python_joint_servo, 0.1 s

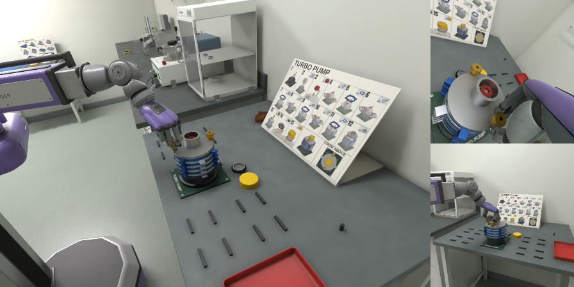R joints 33 92 39 -23 -63 40, 543 -376 155, -1 0 -100, 38 -92 -1, 16, tips 14 31 122, 24 62 123, 6 62 123, -9 31 75, -18 31 67. Torso joints 689. Base. Camera 359 -954 516, 41 73 -54, 83 -55 -11
arm.servo_j([0.569, 1.604, 0.039, -0.396, -1.092, 0.697])
arm.gripper.move(0.016)
arm.move_thumb(0.014, 0.031, 0.122)
arm.move_index(0.024, 0.062, 0.123)
arm.move_middle(0.006, 0.062, 0.123)
arm.move_ring(-0.009, 0.031, 0.075)
arm.move_little(-0.018, 0.031, 0.067)
torso.move(0.689)
base.move(0.000, 0.000, 0.000)

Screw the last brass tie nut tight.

arm.servo_j([0.496, 1.603, 0.078, -0.599, -1.373, 1.235])
arm.gripper.move(0.001)
arm.move_thumb(0.017, 0.049, 0.115)
arm.move_index(0.022, 0.052, 0.120)
arm.move_middle(0.006, 0.054, 0.119)
arm.move_ring(-0.009, 0.030, 0.071)
arm.move_little(-0.016, 0.031, 0.063)
